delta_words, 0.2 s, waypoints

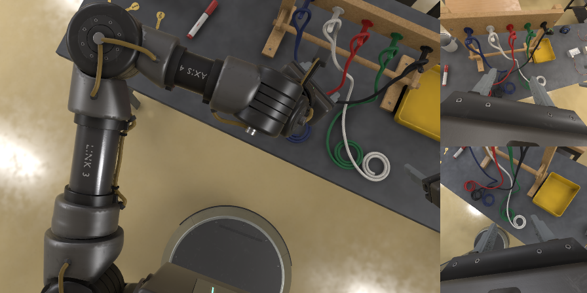R 429 918 81, -18 86 48, 94 0 35, 70. L 189 835 234, 49 77 42, 65 0 -76, 70. Camera 2081, -1 99 13, 100 1 0

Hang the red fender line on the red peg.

R away 1 L left 3 up 9 near 4 tipaway 0
